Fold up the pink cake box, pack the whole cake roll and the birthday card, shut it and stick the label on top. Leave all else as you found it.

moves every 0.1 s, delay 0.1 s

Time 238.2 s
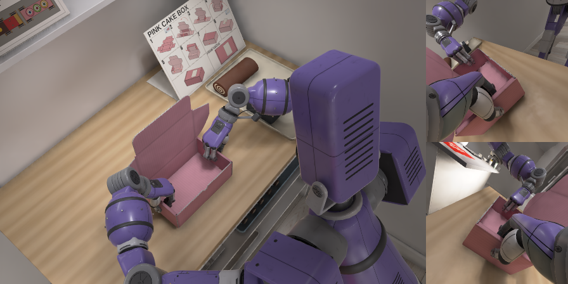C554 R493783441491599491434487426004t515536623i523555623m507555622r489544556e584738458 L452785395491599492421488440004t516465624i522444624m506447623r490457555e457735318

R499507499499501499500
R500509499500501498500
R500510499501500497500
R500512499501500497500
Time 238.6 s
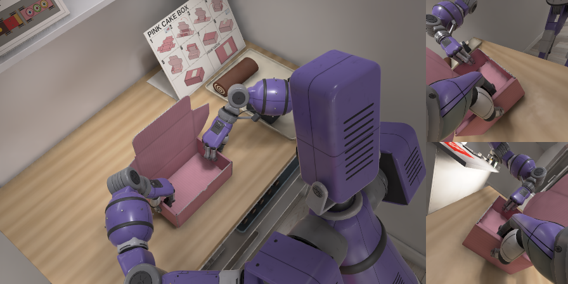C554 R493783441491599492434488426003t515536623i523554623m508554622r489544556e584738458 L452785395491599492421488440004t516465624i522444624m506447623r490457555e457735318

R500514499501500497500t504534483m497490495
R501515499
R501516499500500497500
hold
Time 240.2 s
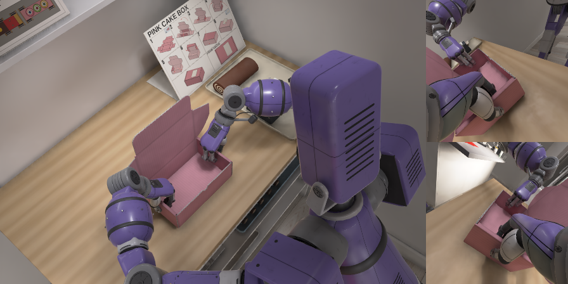C554 R493784441498600502433500425004t516536623i523555623m505555622r489543554e580737458 L452785395491599492421488440004t516465624i522444624m506447623r490457555e457735318

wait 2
R501514499t501519493i499495498 L500503500500497498500
R501511500498500498500 L499502500501494497500
R501505500497500499500t501518494i499496499m500497499e501499500 L499500500502490497500
R500500502496500500500 L498498501503487497500
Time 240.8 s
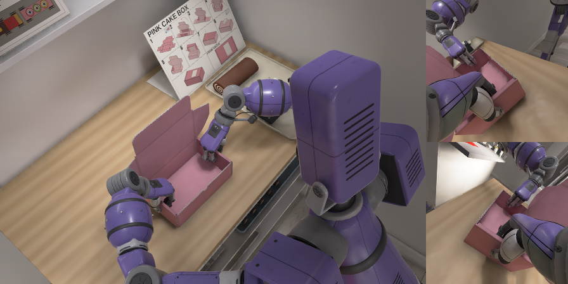C554 R493784441499600501433500425005t516535624i523555624m506555623r489543554e580736458 L452785395493599493423490437005t515466624i522445624m506447623r490456555e457735317

R496497504i499495498m500496498 L495497503503489497500
R491494508498500500500t501516494 L491497507502492497500m500505498
R487494512 L487497512501494497500
R485497515499499500500 L484498516501496498500
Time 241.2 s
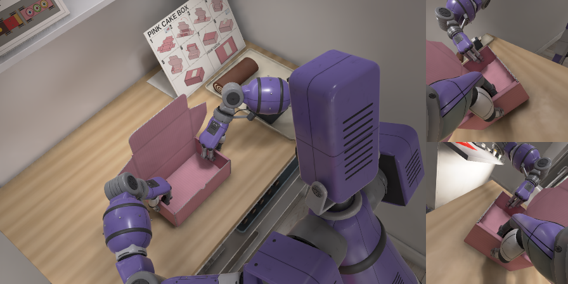C554 R492782443498600499434498425005t516537624i523557624m506557624r489544556e579735458 L451784397497600495432494427005t515467625i522447624m506447624r490456555e457735315

R483499516499498500500 L483498517i499505498
R482499516t501514495m500494497 L483498517501498500500t501480493
R482498516500499500500 L485498515
R483497515501498501500 L487497513500498500500
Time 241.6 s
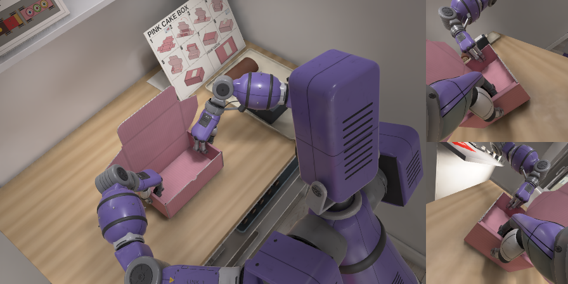C554 R485781449499600497435497424005t516537624i523557624m506557624r489544556e570735457 L444783404498600495435495424005t515467625i522447624m506447624r490456555e457734324

R487498512 L492499509500498500500
R491499508 L496499505
R495500504500500500500
L500500500
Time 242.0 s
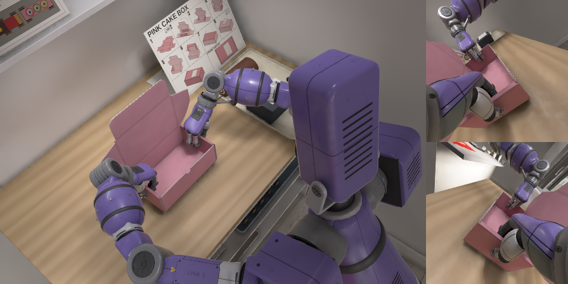C554 R479780455498600497436497423005t516537624i523557624m506557624r489544556e562733455 L440782408498600495437495423005t515466625i522447624m506447624r490457555e458732330

Lt502480493m500506496
hold
hold
B501496498
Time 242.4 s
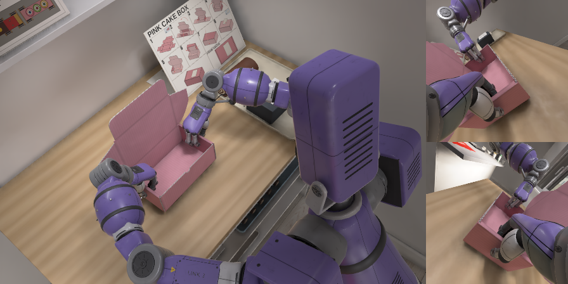C554 R479780455498600497436497423005t516537624i523557624m506557624r489544556e562733454 L440782408498600495437495423005t515466625i522447624m507447624r490457555e458732330

B502488494
B503480490
B504474487
B505469485
